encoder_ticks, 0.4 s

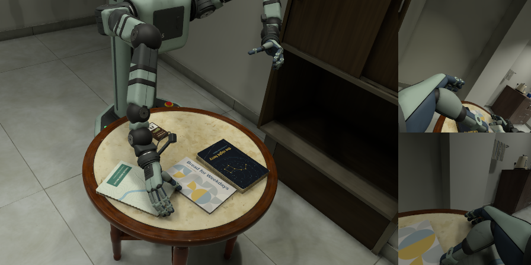R joints 105 6 -28 75 -17 32 68, 691 -379 568, 62 38 -68, 61 -78 12, 81, tips 14 -11 103, 18 89 104, 3 90 105, -11 90 103. L joints 139 40 12 117 -44 10 9, 535 90 818, 10 -99 -13, -99 -9 -7, 81, tips 13 10 103, 18 -89 104, 3 -89 105, -11 -90 102. Torso joints 401. Camera 1216 -830 1340, -57 56 -61, 64 76 10
3244,2115,1726,2896,1858,2413,2821,81,14,-11,103,18,89,104,3,90,105,-11,90,103,3628,2499,2185,3376,1545,2165,2151,81,13,10,103,18,-89,104,3,-89,105,-11,-90,102,401

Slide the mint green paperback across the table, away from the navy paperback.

3257,2137,1726,2977,1911,2482,2821,81,5,-9,102,18,89,104,3,90,105,-11,90,103,3627,2498,2186,3375,1546,2165,2152,81,13,10,103,18,-89,104,3,-89,105,-11,-90,102,401
